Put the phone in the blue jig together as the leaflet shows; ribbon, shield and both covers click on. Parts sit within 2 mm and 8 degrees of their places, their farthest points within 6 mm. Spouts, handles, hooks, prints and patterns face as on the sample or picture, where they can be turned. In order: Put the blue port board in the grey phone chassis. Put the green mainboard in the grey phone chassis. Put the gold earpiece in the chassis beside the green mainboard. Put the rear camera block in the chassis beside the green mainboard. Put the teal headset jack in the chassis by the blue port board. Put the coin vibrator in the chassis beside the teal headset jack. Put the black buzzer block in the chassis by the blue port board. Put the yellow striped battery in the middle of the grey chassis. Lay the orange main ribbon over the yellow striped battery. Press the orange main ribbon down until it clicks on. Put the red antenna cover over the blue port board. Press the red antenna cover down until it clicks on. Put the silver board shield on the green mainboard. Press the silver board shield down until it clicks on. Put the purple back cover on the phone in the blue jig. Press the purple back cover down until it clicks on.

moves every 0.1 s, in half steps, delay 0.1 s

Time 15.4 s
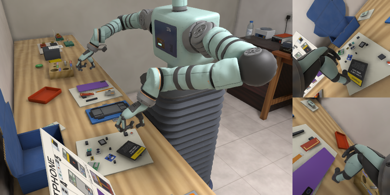C530 R418621545500600500411500455025t513513591i514564592m505537562e465573625 L487621409500600500589500545024t513486590i514436592m505463562e568553381

L483498494500514500500
L464498487500532500500
L453500481500548500500
L450506479500558500500
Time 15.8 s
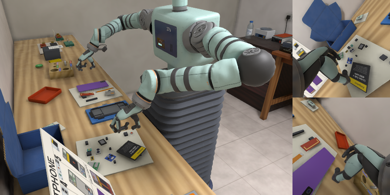C530 R418621545500600500411500455025t513513591i514564592m505537562e465573625 L482621407501600500596499529024t513486590i514436592m505463562e567553381

L453514481500562500500
L459522484499564502500
L469532487498560504500
L479538489499556502500
